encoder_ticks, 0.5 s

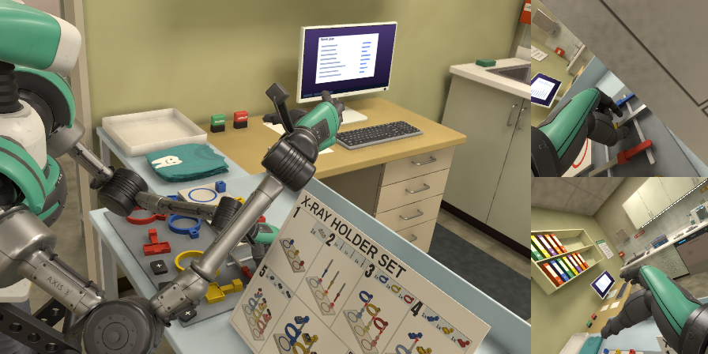R joints 60 34 -19 94 -78 53 -142, 559 -81 1292, -13 98 -16, 94 18 28, 96, tips 15 -12 123, 21 106 124, 4 106 125, -13 107 122, -28 104 102. L joints 42 4 -48 85 -15 -93 59, 568 38 851, 8 17 -98, -93 -33 -14, 11, tips 15 -28 125, 15 -65 125, 6 -44 75, -10 -40 66, -22 -39 60. Torso joints 269. Base. Camera 295 -970 1614, 21 87 -45, 98 -20 8
2730,2439,1826,3116,1166,2646,430,96,15,-12,123,21,106,124,4,106,125,-13,107,122,-28,104,102,2524,2091,1505,3010,1880,993,2719,11,15,-28,125,15,-65,125,6,-44,75,-10,-40,66,-22,-39,60,269,0,0,2048

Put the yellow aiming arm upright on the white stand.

2730,2439,1826,3116,1166,2646,429,96,15,-12,123,21,106,124,4,106,125,-13,107,122,-28,104,102,2519,2093,1503,3007,1877,1000,2723,5,15,-34,125,15,-62,125,6,-43,74,-10,-40,66,-21,-39,60,269,0,0,2048
